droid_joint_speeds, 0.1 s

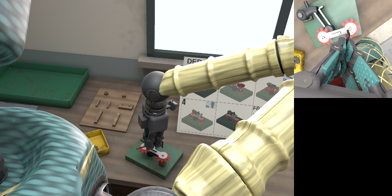R joints 120 47 48 135 -89 -60 -40, 524 -158 148, 3 5 -100, -86 -51 -5, 3. Torso joints 662. Camera -182 -251 897, 77 12 -62, 15 -99 -1

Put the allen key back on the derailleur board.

[0.00, -0.39, 0.18, -0.22, -0.15, 0.03, 0.66, 1.00, 0.007]
